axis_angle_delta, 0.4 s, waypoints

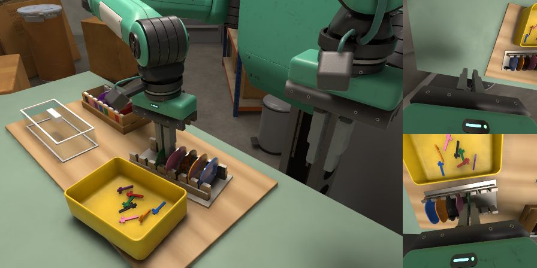R 517 72 921, 0 0 -100, 39 -92 0, 4. L 435 336 1036, -1 1 -100, 20 -98 -1, 12. Camera 732 488 1267, -48 -68 -56, -82 58 0

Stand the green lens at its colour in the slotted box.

right position: 0.0 -0.1 3.5; rotation: 0.37 0.10 -0.92 0.8; gripper: 0.0
left position: 0.0 -0.1 0.0; rotation: -0.97 0.25 0.06 0.5
